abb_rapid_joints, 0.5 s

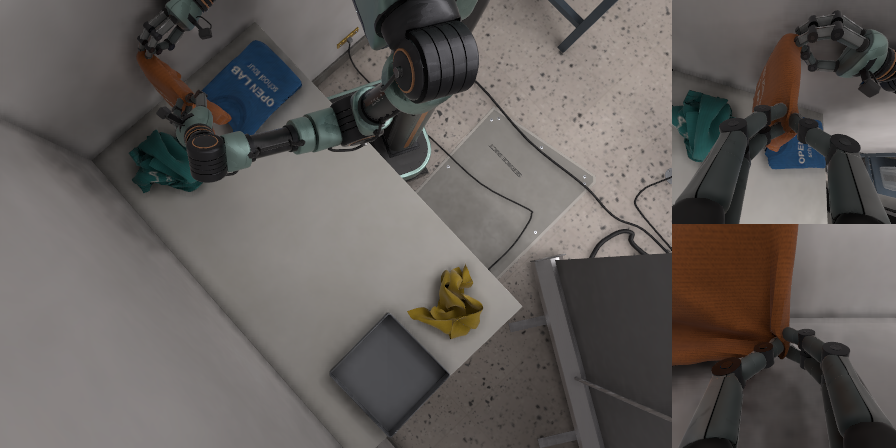R joints -16 -2 109 65 -27 -68, 543 -130 302, 90 41 -14, 13 7 99, 0, tips 0 -8 144, 12 6 147, -12 7 146. L joints 11 -8 102 42 -98 49, 501 20 307, 14 -76 -63, -83 -43 34, 0, tips 0 12 145, 12 -5 147, -12 -4 147. Torso joints 918. Base. Camera 314 480 1322, -4 -10 -99, -94 33 0
T_ROB_R: MoveAbsJ [-16.0,-1.9,108.8,64.9,-27.4,-68.4], vmax, fine, tool0;
T_ROB_R: g_MoveTo 0.0;
T_ROB_R: Set_thumb [0.0,-7.6,144.2];
T_ROB_R: Set_index [11.5,5.6,147.2];
T_ROB_R: Set_middle [-11.5,7.1,146.4];
T_ROB_L: MoveAbsJ [10.9,-8.5,102.2,41.6,-97.8,48.7], vmax, fine, tool0;
T_ROB_L: g_MoveTo 0.0;
T_ROB_L: Set_thumb [0.0,12.4,145.3];
T_ROB_L: Set_index [11.5,-4.6,147.2];
T_ROB_L: Set_middle [-11.5,-4.5,147.0];
Set_torso [917.6];
Set_base [0.0,0.0,0.0];

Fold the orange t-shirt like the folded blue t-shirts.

T_ROB_R: MoveAbsJ [-17.4,-6.1,109.5,64.1,-29.5,-71.8], vmax, fine, tool0;
T_ROB_R: Set_thumb [0.0,18.6,128.1];
T_ROB_R: Set_index [11.5,-18.9,133.0];
T_ROB_R: Set_middle [-11.5,-14.9,134.5];
T_ROB_L: MoveAbsJ [10.1,-5.3,104.3,43.7,-100.0,50.2], vmax, fine, tool0;
T_ROB_L: Set_thumb [0.0,-16.7,128.6];
T_ROB_L: Set_index [11.5,18.8,133.6];
T_ROB_L: Set_middle [-11.5,19.4,133.6];
Set_base [0.2,0.1,0.0];
